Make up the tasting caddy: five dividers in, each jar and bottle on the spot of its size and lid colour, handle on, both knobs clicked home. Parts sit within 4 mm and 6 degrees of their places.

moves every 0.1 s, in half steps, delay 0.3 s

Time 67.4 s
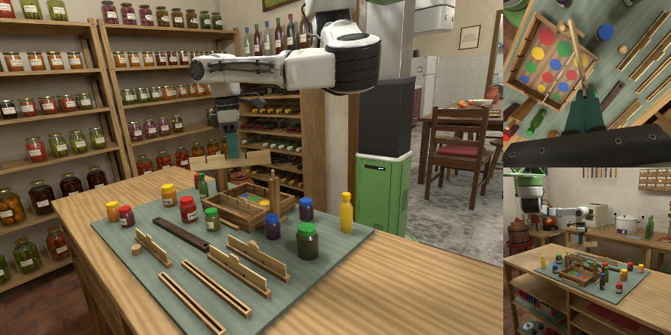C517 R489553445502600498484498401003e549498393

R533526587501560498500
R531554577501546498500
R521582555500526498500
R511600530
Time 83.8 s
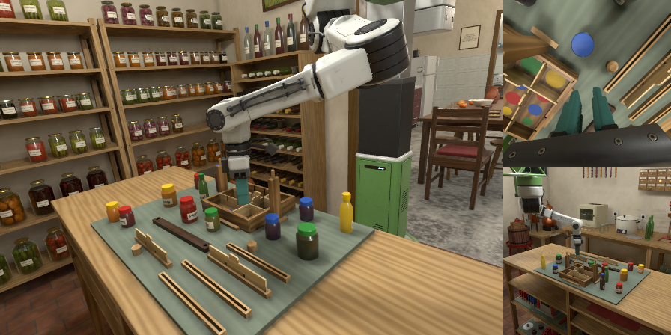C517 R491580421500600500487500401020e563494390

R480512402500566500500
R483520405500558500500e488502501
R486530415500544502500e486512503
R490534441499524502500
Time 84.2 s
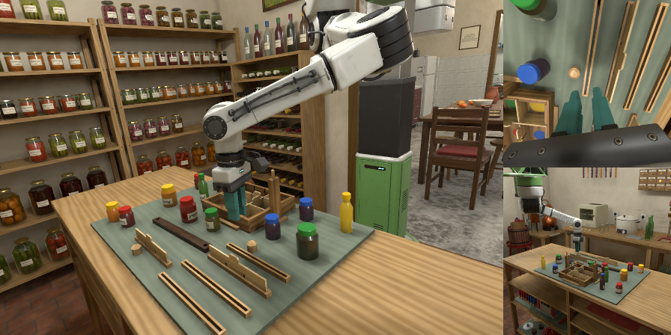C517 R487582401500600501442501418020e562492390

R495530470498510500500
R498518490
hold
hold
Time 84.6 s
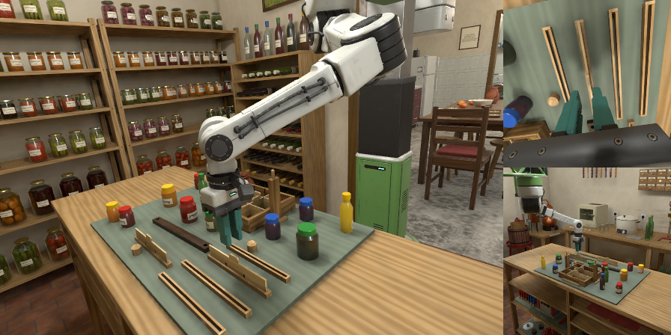C517 R485588388500600501426500432020e560495391

hold
R500512500
R500526500
R500542502
R500548500
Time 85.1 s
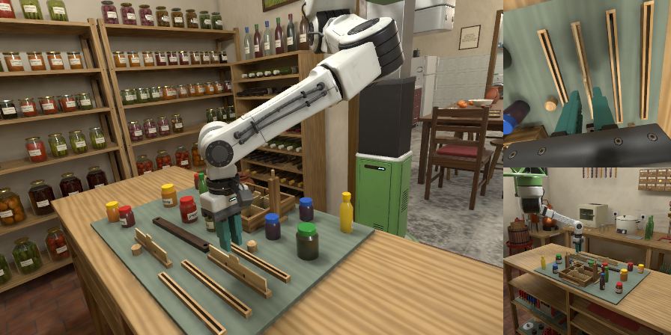C517 R485589387500600500426500433020e559496391

R500542500
R500530500498500500480
hold
R500504502
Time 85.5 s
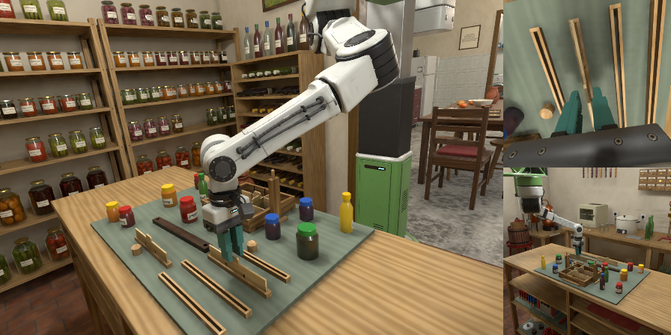C517 R485598387500600500426500432020e558502393

R500500500
hold
hold
hold
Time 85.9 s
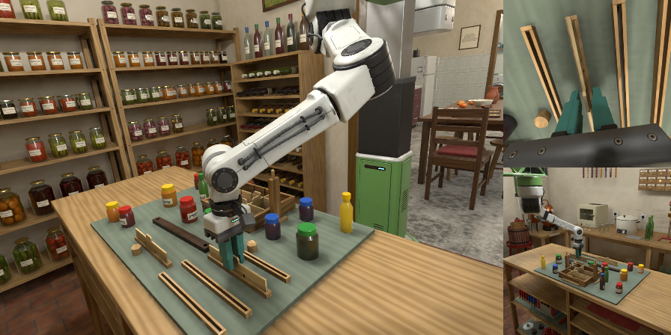C517 R485601387500600500426500432010e557503393

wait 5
R500496500
R500480500e505484495
R499462502500498500500e504470491
R492440516500496500500e499460488
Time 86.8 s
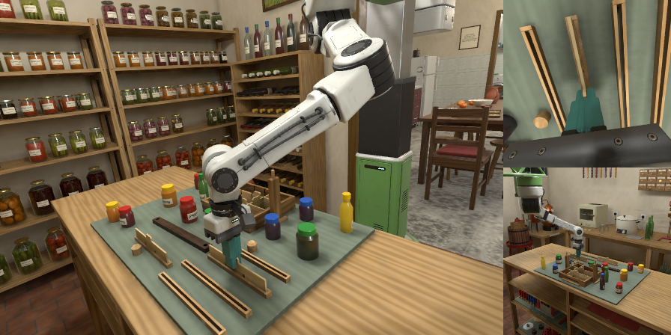C517 R485601387500600500426500432003e557503393

R480426538502492500500e495456489
R471430560502482500500e482462492
R463444579502470500500
R463462595501458498500
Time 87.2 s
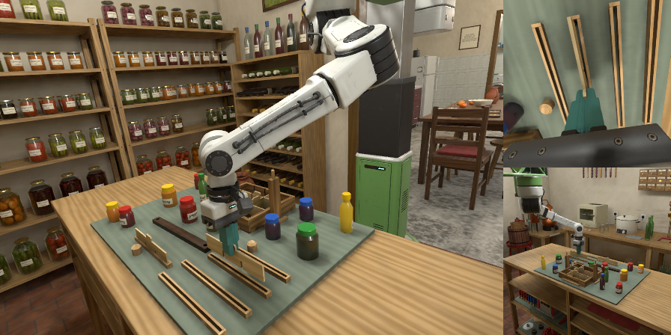C517 R483590391500600500428500430003e558496391

R469472600501448498500
R477480602501440498500e457502508
R484486603501436498500e457506510
R491490599500434498500e462512511
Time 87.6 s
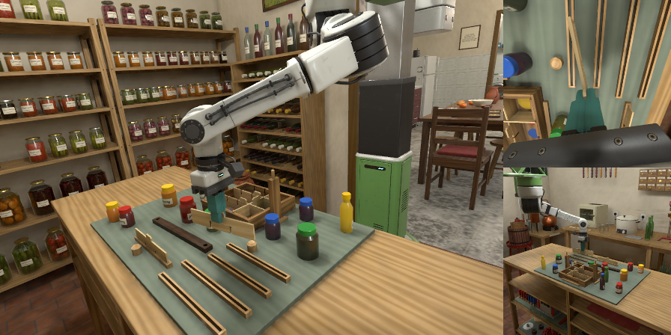C517 R475580410501600500451501413003e550493391

R499494597500432498500e466518512
R509496597500432498500e470522513
R516498599501434498500e473526515
R524500599500434498500e475530516
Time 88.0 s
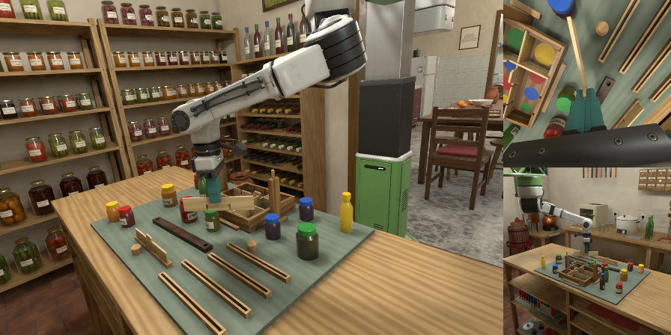C517 R473578431502600501497501400003e542495393

R533502601500436498500e478536518
R540506599501444498500e480542521
R548512596501452498500e483546523
R547522583500462498500
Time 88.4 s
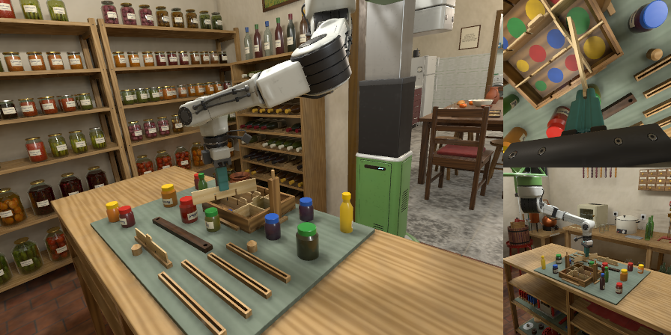C517 R478578452502600501543500410003e536501397

R541532568500474498500
R526536541
R512532518
R503520503
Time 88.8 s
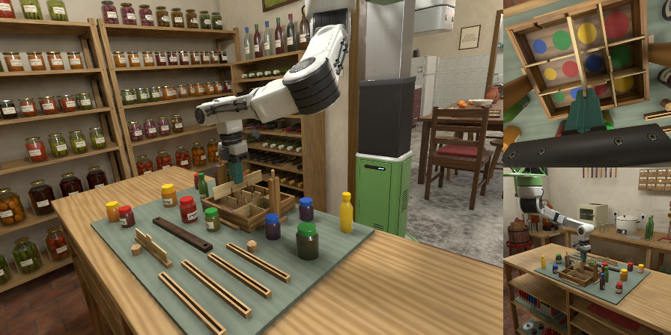C517 R487583470503600502567500425003e534511402

hold
hold
hold
R500502498
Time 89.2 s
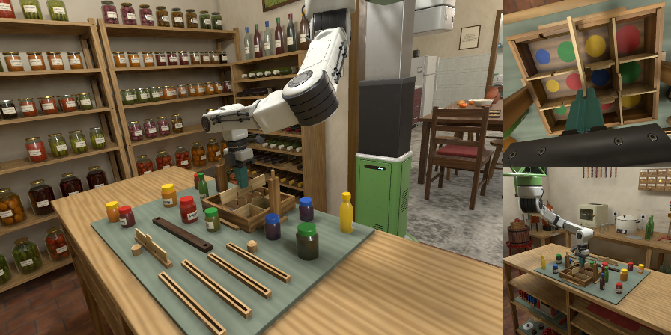C517 R489587472503600503567500426003e534515404

R500506498500498500500
R501510498
R502510500
R500510500
R498508500
R498508499
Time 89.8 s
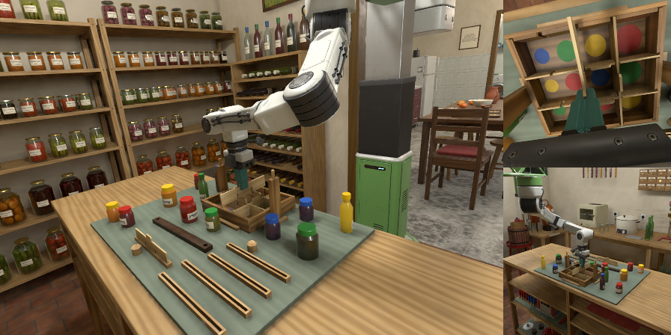C517 R489589471503600503568500427003e535515404

R500508500499500502500
R500508500
R500508500497500505500
R500510500
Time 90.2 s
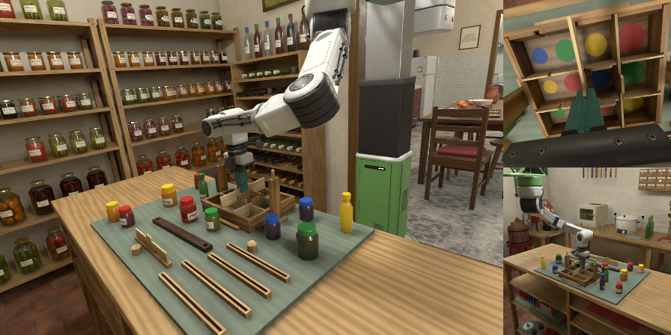C517 R489591471503600503568500427003e535516404

R500512500497500503500e496500501
R500512500e496500501
R500510500e499502502
R500510500e502504501
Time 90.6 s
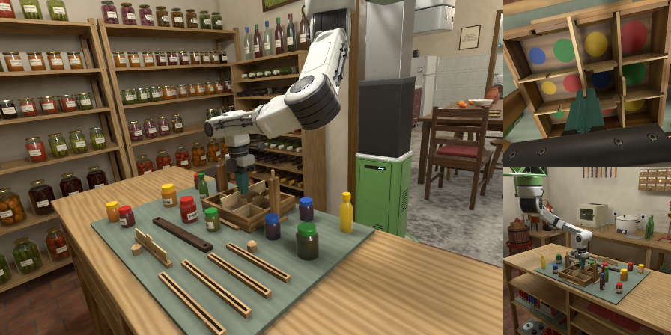C517 R489593471501600501568500427003e535517405

R500512500e502506501
R500512500e502506501
R500510500e500504502
R500510500
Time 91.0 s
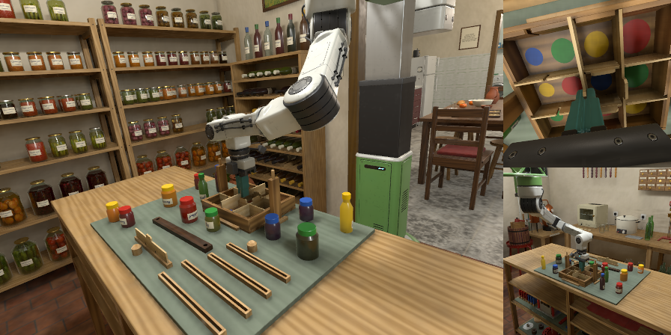C517 R489595471500600500568500427003e535518405

R500512500
R500510500
R500508500
R500504500500500500512
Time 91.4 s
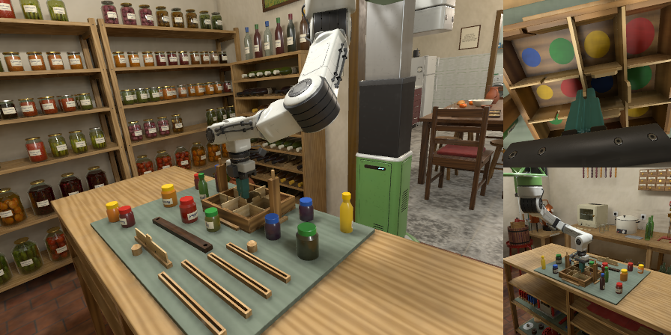C517 R489598471500600500568500427003e535519406

hold
hold
hold
hold
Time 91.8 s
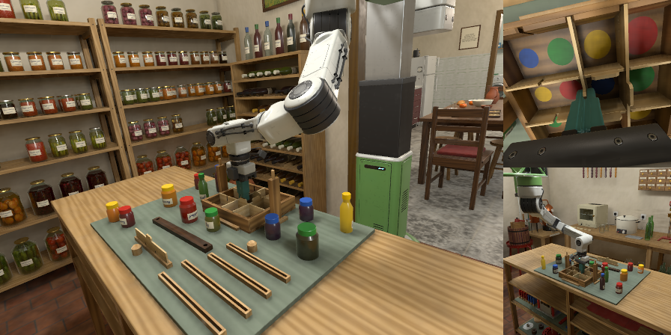C517 R489599471500600500568500427003e535519406

hold
hold
hold
R500496500
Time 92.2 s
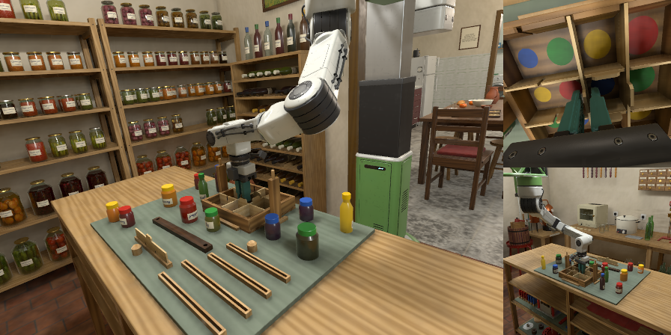C517 R489599471500600500568500427015e535519406

R500480500
R500462498
R489444490500496500500
R474434476500492500505e494464483
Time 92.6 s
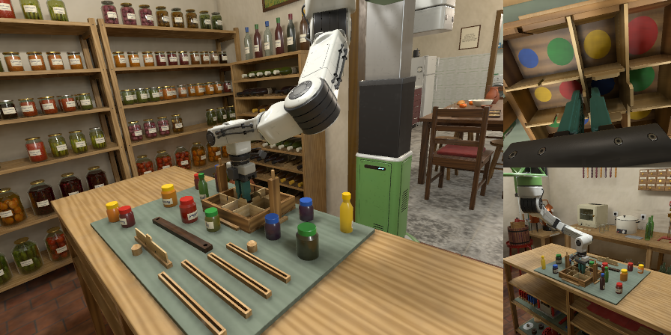C517 R489598471500600500568500427015e535519406

R450442456500476500500e494466485
R430458439500460500500e496478491
R420472431500446500500e497492497
R419480427500438500500e492498502
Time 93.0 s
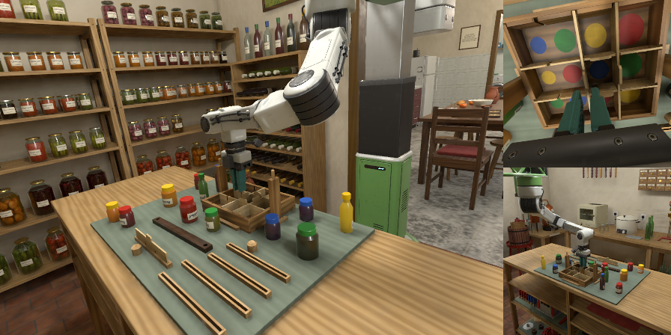C517 R483586466500600500574500433015e534512403

R422488430500434500500e487504507
R422492432500432502500e481502509
R425496436499432502500
R427498435498432500500
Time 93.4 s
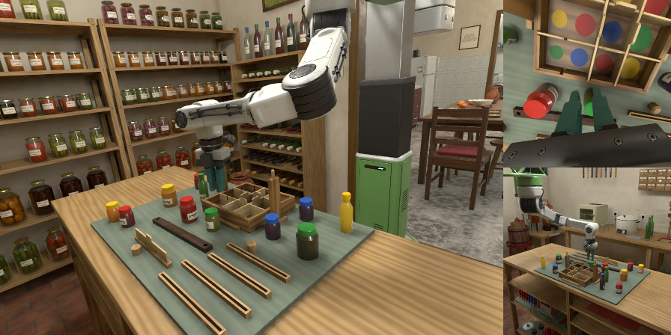C517 R466581451501600500595500470020e532512403

R426500433500432500500
R424500432500432502500e462498520
R419504429499434502500e452490522
R417510427498438500500e442488531
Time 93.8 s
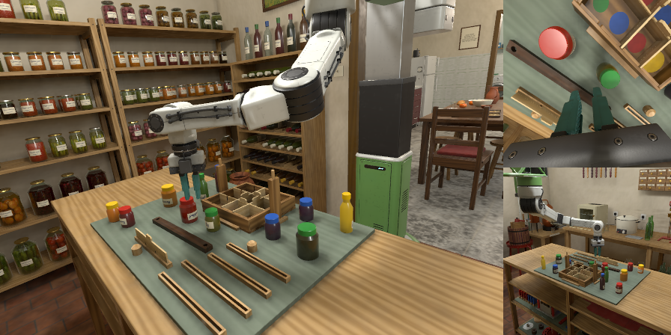C517 R450580437501600501598499520020e526513406

R422522432498450500500e439492539
R433530442499464502500e440492541
R456536461499480502500e457500535
R476534479
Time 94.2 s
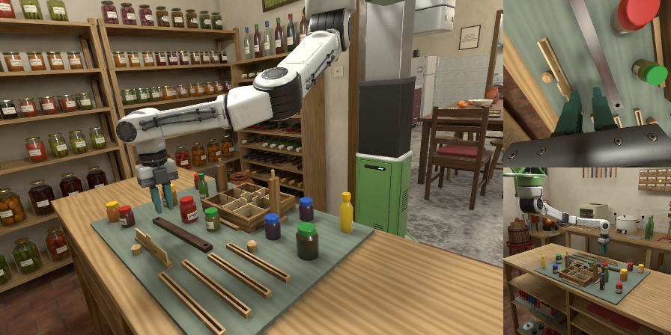C517 R433583422501600501580499561020e514511413

R492522494
R498506499
hold
R500500500498500500500
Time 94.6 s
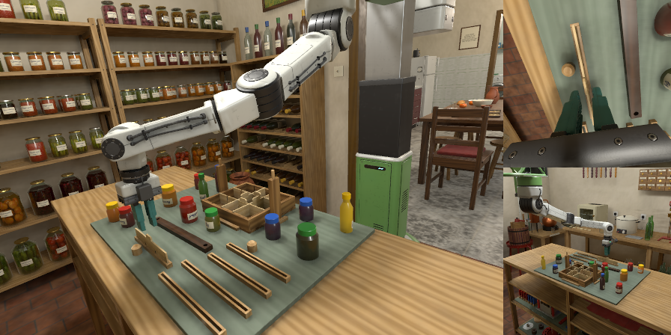C517 R427589417500600501574500568020e508511418

R500500500
hold
R500500500
R500512500
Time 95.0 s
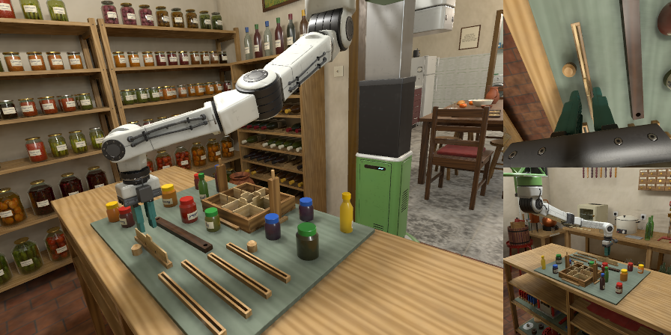C517 R427589417500600500574501568020e508511418

R500524500
R502540500
R502548500
R500542500
R500528500500500500480
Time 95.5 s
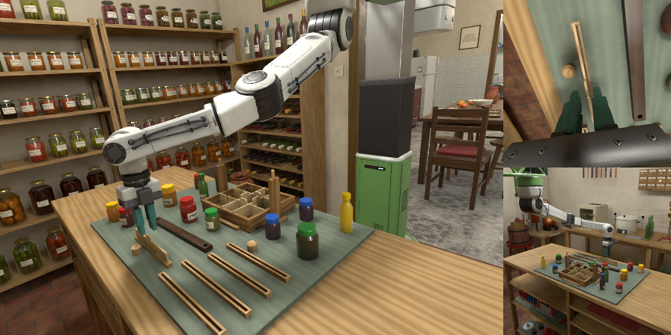C517 R427593416500600500574500568020e507513420

R500514500
R500504500
R500500500500500500500
hold
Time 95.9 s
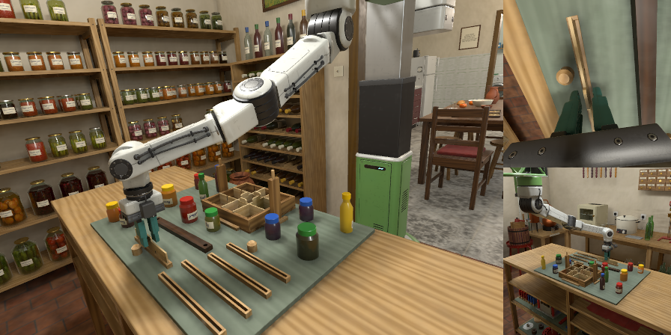C517 R427601417500600500574500568020e505516424

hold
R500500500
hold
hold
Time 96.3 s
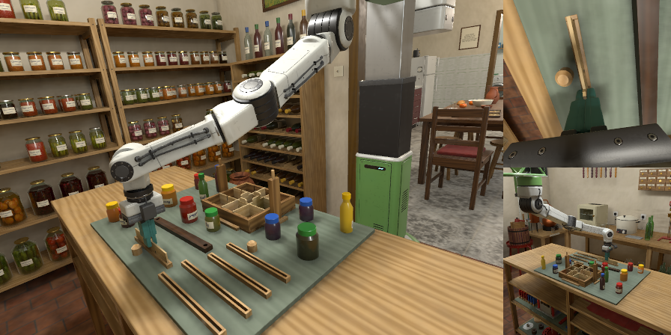C517 R427601416500600500574500568003e505516424

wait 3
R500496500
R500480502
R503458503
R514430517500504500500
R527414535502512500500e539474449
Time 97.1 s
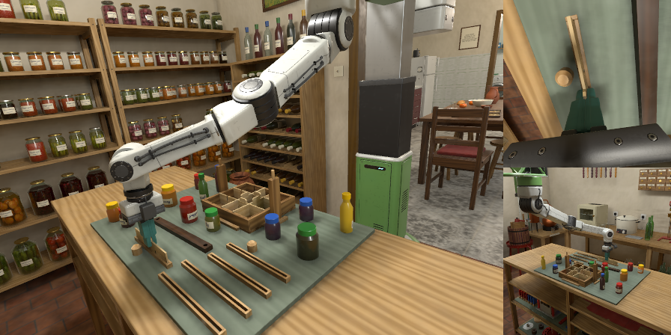C517 R427600417500600500574500567003e506515423

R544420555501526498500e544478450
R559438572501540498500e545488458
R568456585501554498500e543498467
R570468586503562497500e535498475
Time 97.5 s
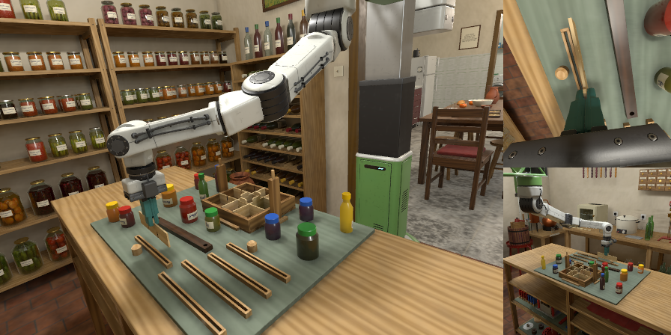C517 R432584423500600500580500560004e513511413

R570484586503568497500e527500483
R568490585503572497500
R565496583503572497500
R565500581504572499500e509502496
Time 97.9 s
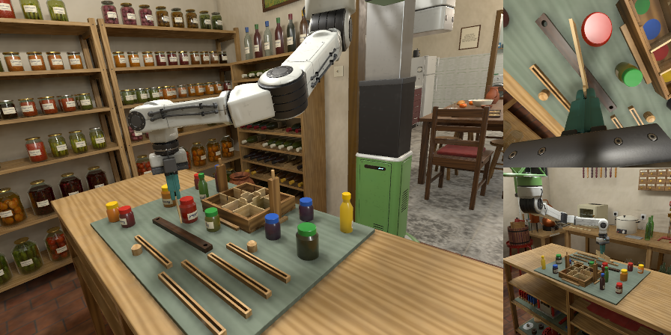C517 R446577441500600501598499521003e522511407

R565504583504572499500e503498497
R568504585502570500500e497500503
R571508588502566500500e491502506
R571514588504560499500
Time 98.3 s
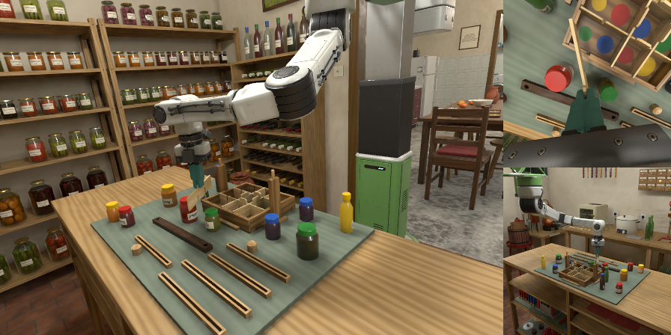C517 R460577458502600502595499469003e524511406

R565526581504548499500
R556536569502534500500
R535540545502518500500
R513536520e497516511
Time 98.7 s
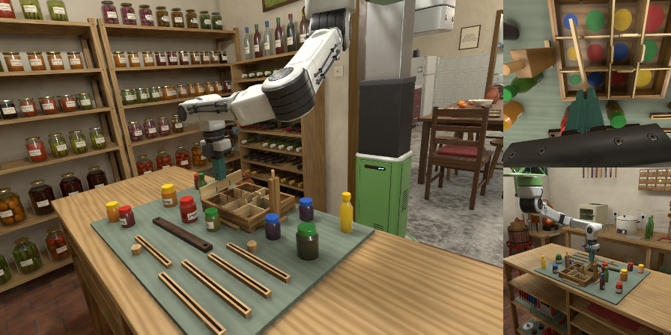C517 R475580476502600502573500432003e523513408

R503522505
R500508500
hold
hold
